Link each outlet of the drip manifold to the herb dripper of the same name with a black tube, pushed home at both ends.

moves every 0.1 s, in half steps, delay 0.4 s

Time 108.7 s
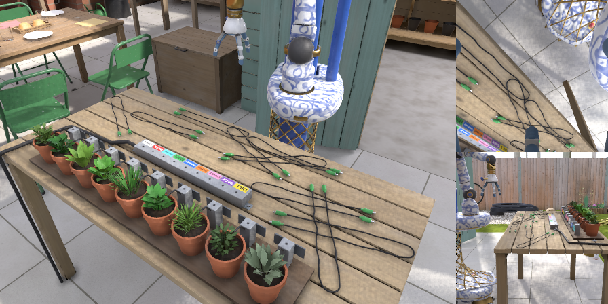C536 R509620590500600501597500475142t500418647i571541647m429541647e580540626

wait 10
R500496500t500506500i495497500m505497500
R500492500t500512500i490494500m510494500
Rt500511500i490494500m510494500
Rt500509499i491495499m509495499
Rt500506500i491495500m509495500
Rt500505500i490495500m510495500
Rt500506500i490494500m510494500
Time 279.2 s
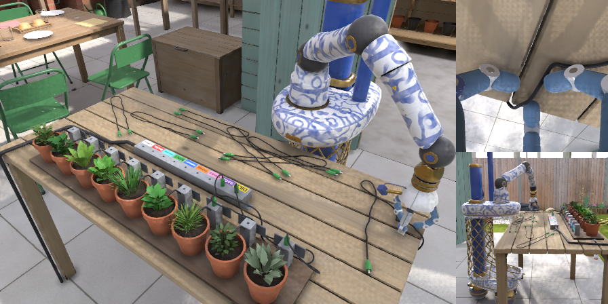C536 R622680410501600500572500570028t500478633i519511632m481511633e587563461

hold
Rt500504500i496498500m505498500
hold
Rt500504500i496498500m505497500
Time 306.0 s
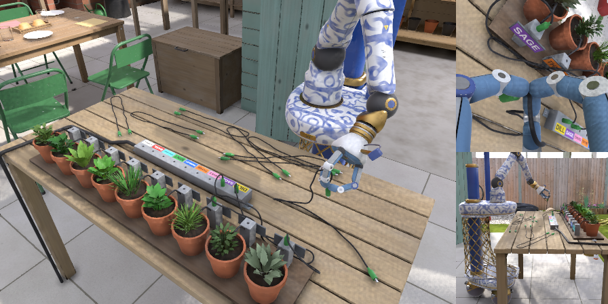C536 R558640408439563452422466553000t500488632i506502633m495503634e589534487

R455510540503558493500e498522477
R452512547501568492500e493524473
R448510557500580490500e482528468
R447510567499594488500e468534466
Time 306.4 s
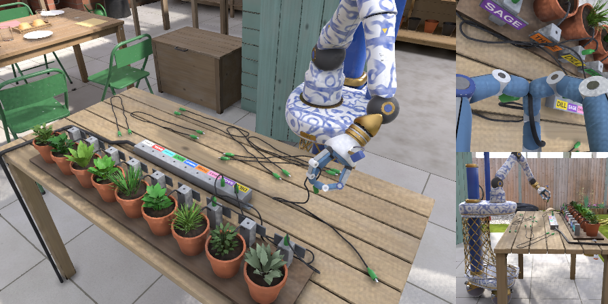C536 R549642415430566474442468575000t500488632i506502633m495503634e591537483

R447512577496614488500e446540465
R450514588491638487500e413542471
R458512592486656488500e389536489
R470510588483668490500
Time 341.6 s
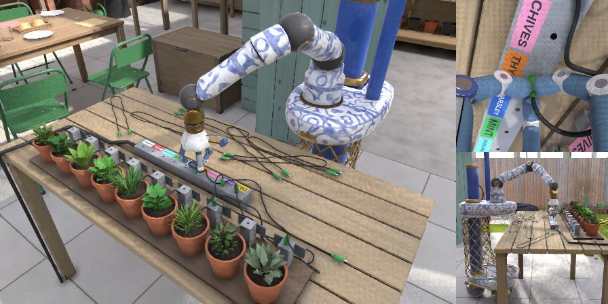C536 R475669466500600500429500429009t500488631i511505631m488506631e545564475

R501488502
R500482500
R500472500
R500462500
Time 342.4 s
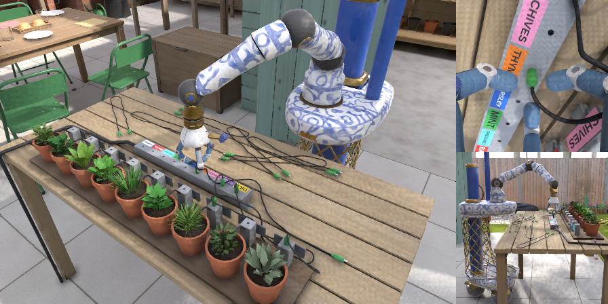C536 R475664466500600500429500429032t500476633i520512633m479512633e546562476

R503482505
R501496502
hold
hold
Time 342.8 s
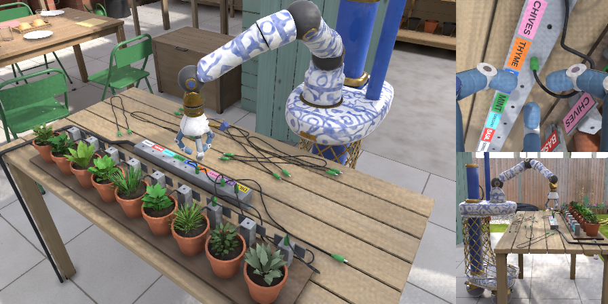C536 R476655467500600500429500429032t500476633i521512633m479512633e549556477

R516494501500492500500
R535488494500480500500
R559486480500462500500
R578490464500446500500
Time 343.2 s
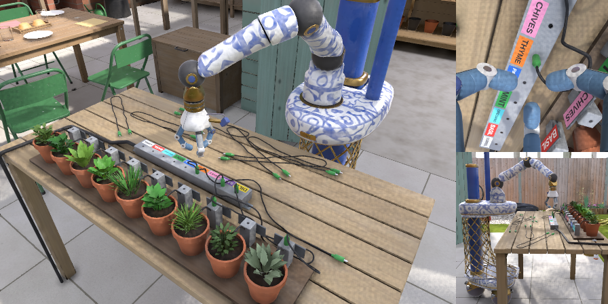C536 R476652468500600500429500429032t500476633i521512633m479512633e550555478

R586494455500438500500e558466502
R587498453500438500500
R589500449500438500500
R588500447500440500500
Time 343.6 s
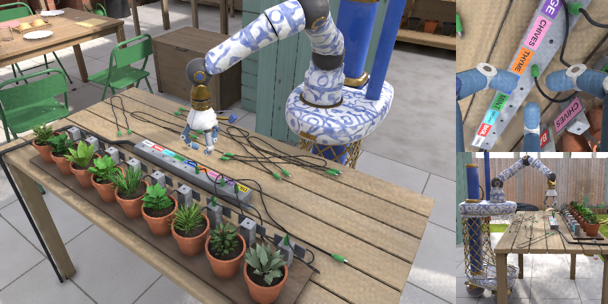C536 R483650466500600500441500419032t500476633i521512633m479512633e555550479

R588502444500440500500
R586504445502442499500
R585506447502442499500e539494496
R586506445500440500500e539496496
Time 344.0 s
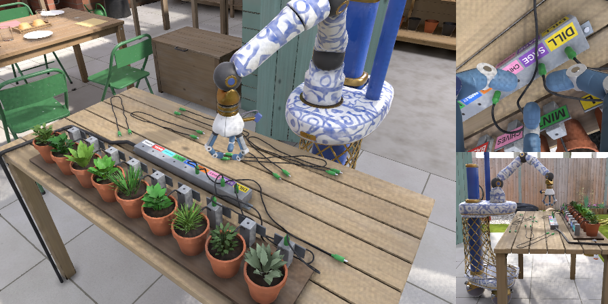C536 R505650453500600499490499400032t500476633i521512633m479512633e570541480

R588508444500442500500e535498497
R585508444500442500500e531502495
R585510444499440498500e527504493
R585512444499440498500
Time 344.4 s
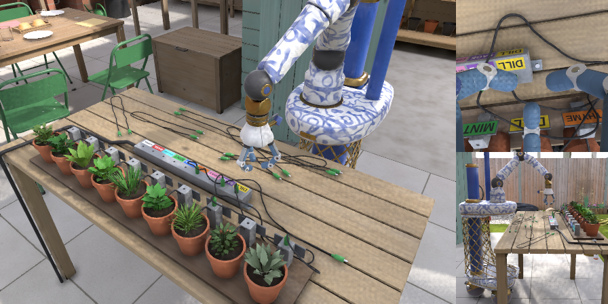C536 R521651443500600500530500405032t500476633i521512633m479512633e576540480

R581514444498440501500
R576518448498442501500
R556518462499462498500
R534516478499482498500
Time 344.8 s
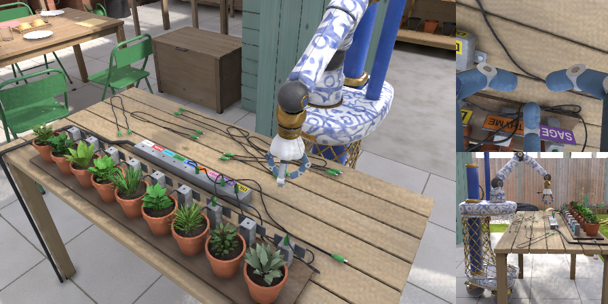C536 R542653428500600500573500431032t500476633i521512633m479512633e585541478

R514510492500494500500
hold
R500500500
hold
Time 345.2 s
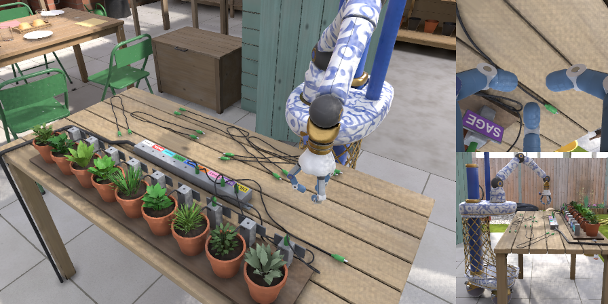C536 R557657418500600500592500461032t500476633i521512633m479512633e588544475

R500500497
R503500483500498500500
R506504464500494500500
R510516439500486500500
R512528420499478498500e498562452
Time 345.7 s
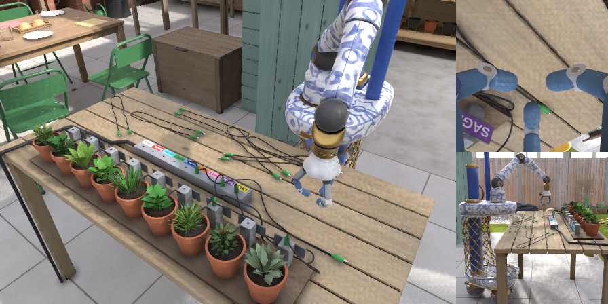C536 R558658418500600500593500462032t500476633i521512633m479512633e588544475

R510550421497476500500
R509566437498478501500
R506558464498486501500
R502540486
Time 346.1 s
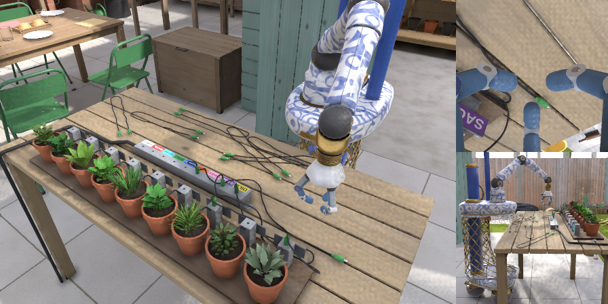C536 R559660407500600500595500470032t500476633i521512633m479512633e587553467

R500518497
hold
R500500500
hold
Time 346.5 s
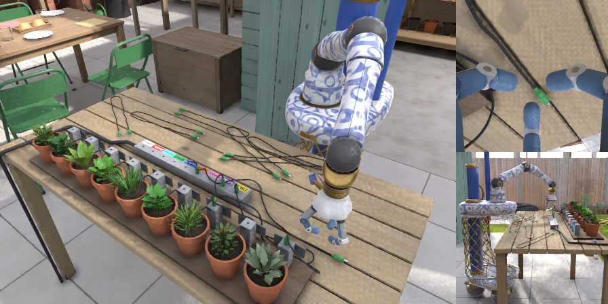C536 R561672396500600501598500482032t500476633i521512633m479512633e586566460

R499500498
R501500492
R505504487500498500500
R508512477500496500500
R509522471500496500500
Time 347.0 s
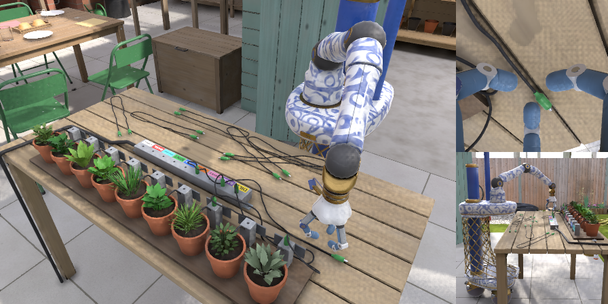C536 R561674396500600500598500482032t500476633i521512633m479512633e586566460

R507530475
R505534487500498500500
R501528494
R500518497
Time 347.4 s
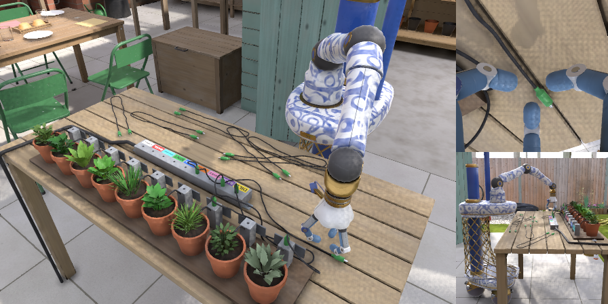C536 R562676392500600500599500484032t500476633i521512633m479512633e586572458

R500508500
hold
hold
hold
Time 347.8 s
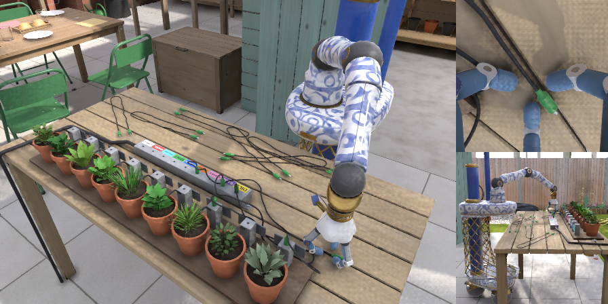C536 R563682389500600500599500485032t500476633i521512633m479512633e585578456

R500502500
R500504500
R500506500
R500500500
Ri501501500
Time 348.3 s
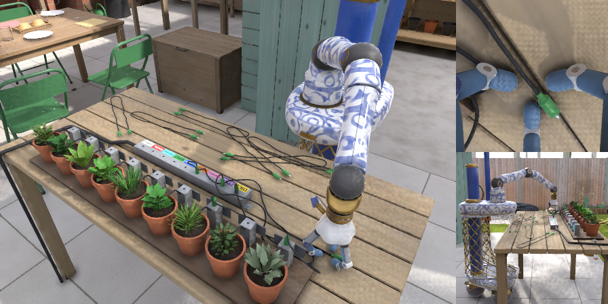C536 R563683389500600500599500485032t500476633i520512633m479512633e585578456

hold
hold
hold
hold
Rt500501500
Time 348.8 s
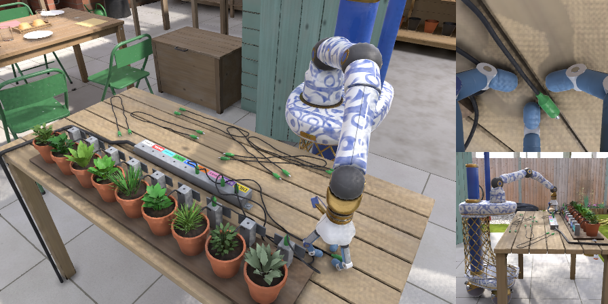C536 R563683389500600500599500485032t500476632i521512632m479512633e585578456

Rt500505500i496498500m504498500
hold
Rt500504500i496498500m504498500
Rt500503500i496498500m504498500
Rt500503500i496498500m504498500
Rt500503500i496497500m504498500
Rt500504500i496497500m504497500
Rt500504500i496497500m504497500
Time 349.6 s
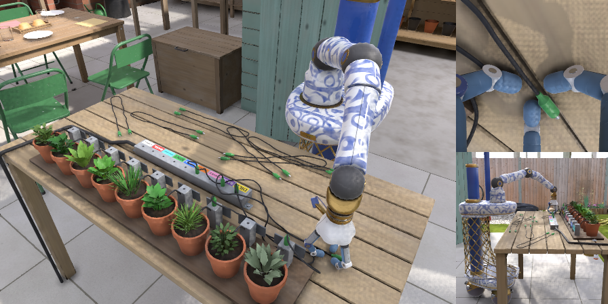C536 R563683389500600500599500485024t500481632i518510632m483510633e585578456

Rt500504500i496498500m504497500
Rt500504500i496498500m505498500
Rt500504500i496498500m505498500
Rt500505500i500500499m505498500
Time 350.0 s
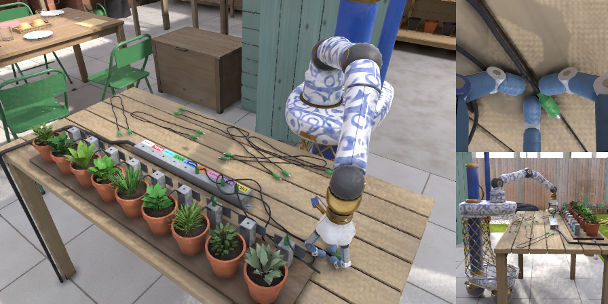C536 R563683389500600500599500485015t500484632i513508632m487508633e585578456

Rt500505500m500501500
Rt500505499i500500499
Rt500505499m499501499
Rt500505500i500499500
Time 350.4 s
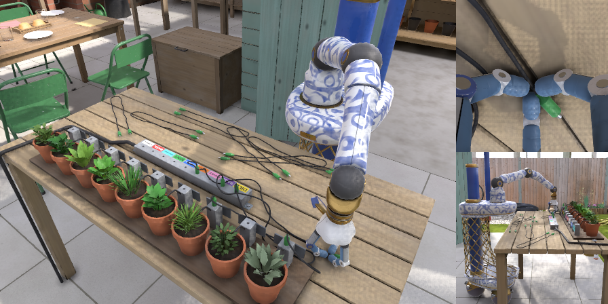C536 R563683389500600500599500485007t500489633i510506633m491505633e585578456

Rt500505500
Rt500506500
Rt500502498i496497498m504497498
Rt500504496i493495495m507495495
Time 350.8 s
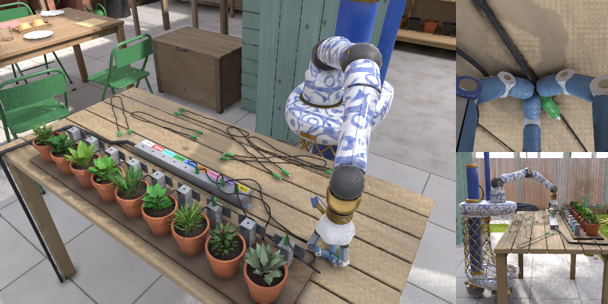C536 R563683389500600500599500485004t500493633i511507633m491505633e585578456

Rt500505495i491493494m509494494
hold
R500496500t500504497i494496496m505497497
R500490500499498498500t500503498i496497498m503498498
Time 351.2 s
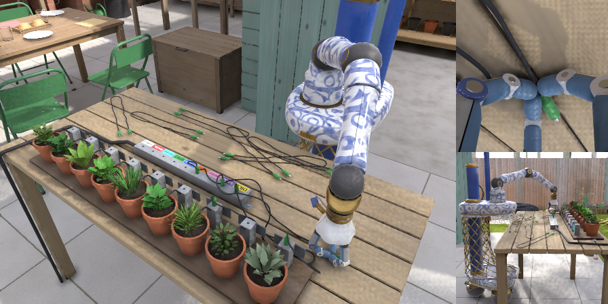C536 R563683389500600500599500485003t500496633i511508633m491506633e585578456

R498478501
R497466502
R495456503
R494454505
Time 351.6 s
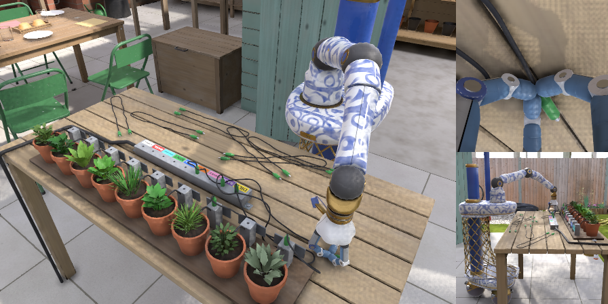C536 R563683389500600500599500485000t500496633i510507633m493504632e585578456

R494466505
R497486502
hold
R500500500
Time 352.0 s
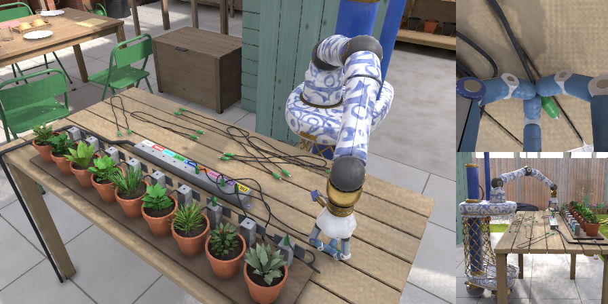C536 R562675390500600499599499486001t500496633i511507633m492505632e584571458

hold
R497486500500502500500
R496468501498506501500
R488450501494526502500
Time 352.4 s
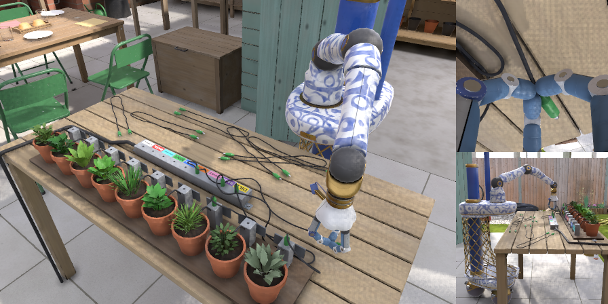C536 R562672390501600500599499486001t500496633i511507633m492505632e584570459

R482442503488554504500
R477442502485572503500i495497497
R474446501484578502500t500504497i495497496m505497497e529460523
R472452503480578500500t500505497i494496496e531464522
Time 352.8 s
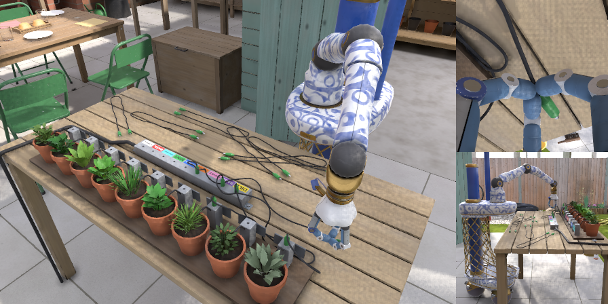C536 R561667390500600498598500482001t500496633i511507633m492505632e584568460

R471456504479576498500t500505496i493496495m506496496e526466523
R468460503479576495500t500506496i492495495m507496496
R468464501477578492500t500506495i492495494m508495494
R470468502475576489500
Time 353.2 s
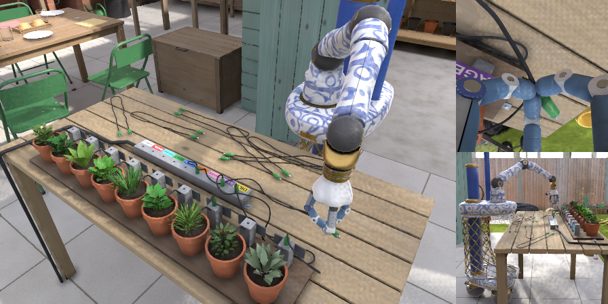C536 R555655390494599488575496434001t500496633i511507633m492505632e589558465

R468468503472574488500m507496495
R468472503472574485500
R467474502471574484500e518488512
R467476502469574481500e517490510
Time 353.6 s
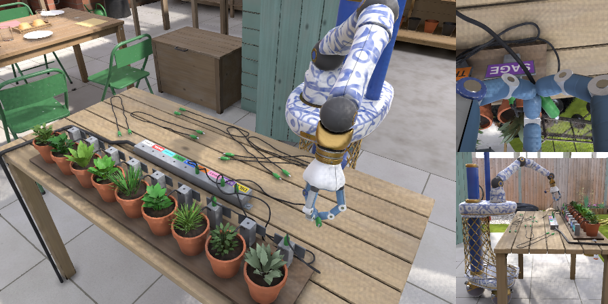C536 R548646390487596476525479406000t500496633i510507633m493504632e593551469

R470478502468572479500e511490512
R467478502467570474500e505490511
R467482502466568473500e500490510
R467484502465568471500e494488509
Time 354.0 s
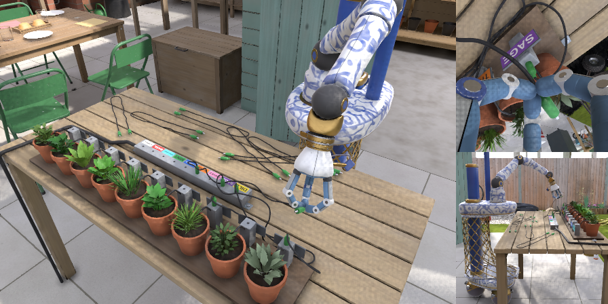C536 R541640390480591464469459414000t500496633i510507633m493504632e596547473

R467486502463566470500e490486510
R467488502462564468500e481484511
R467490502461562466500e472482515
R465490503460560465500e458480518
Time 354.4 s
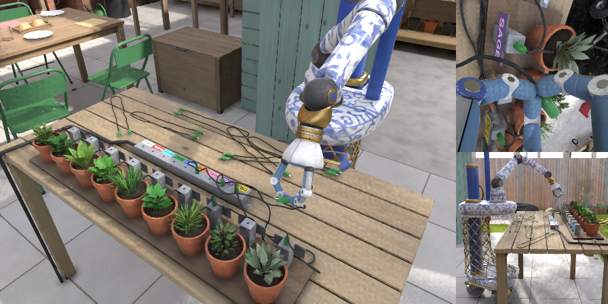C536 R533635390473583451420453463000t500496633i510507633m493504632e597544475

R465492503458558461500e457484516
R467498502456556460500e478498504
R468502501455556458500e504514485
R467502499454552457500e514522475
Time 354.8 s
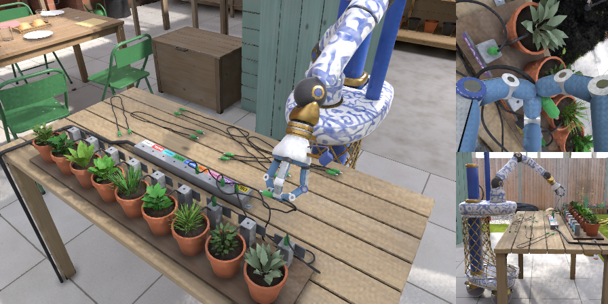C536 R525633391467574442405473518000t500496633i510507633m493504632e591541478

R466506500453550455500e509526474
R466512500452548453500e500528476
R468518501452546451500e490528475
R468530501453542452500e480532472
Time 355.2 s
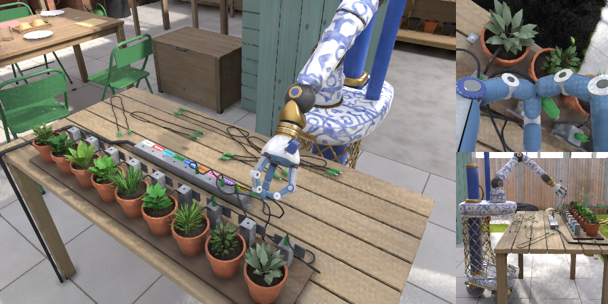C536 R518633391463564433420515558000t500496633i510506633m493504632e589542477

R468544501455538454500e472542468
R476550500466528466500
R488546501
R496530501e503528480
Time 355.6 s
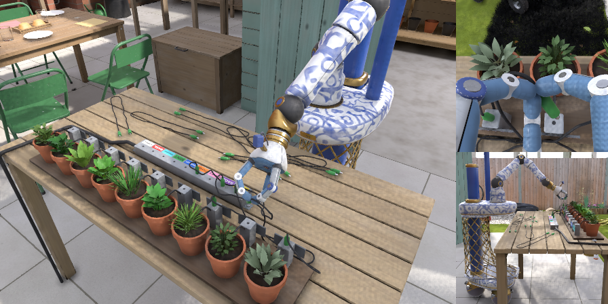C536 R511636391459554426452556567000t500496633i511506633m493504632e588547473

R500512500500500500500t500505497i494496496m505497497e507516490
Rt500503498i496497497m503498498e505504497
hold
hold
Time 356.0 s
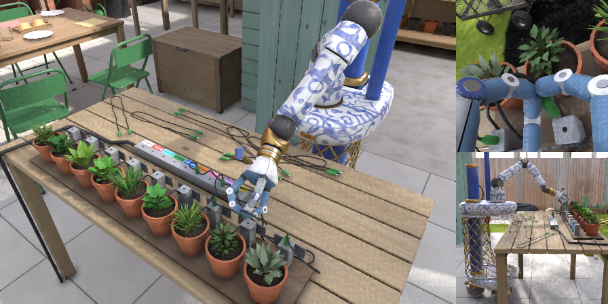C536 R507646391457547423475576560000t500496633i511506633m493505632e583555466

R500500500
hold
hold
R502502503
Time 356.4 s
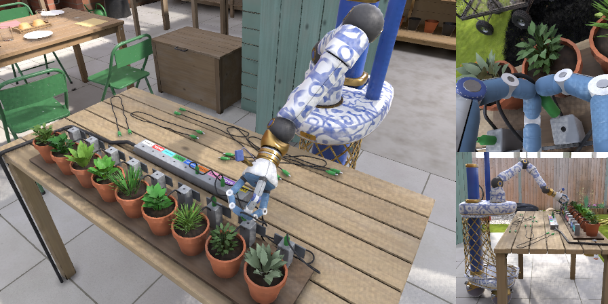C536 R507647391457547423475576560001t500496633i511506633m492505633e584557465

R503504508e510506497
R504504509e516508496
R506504508e515508494
R504506509e515510494
R505508506e517514493
R502508503e517518490
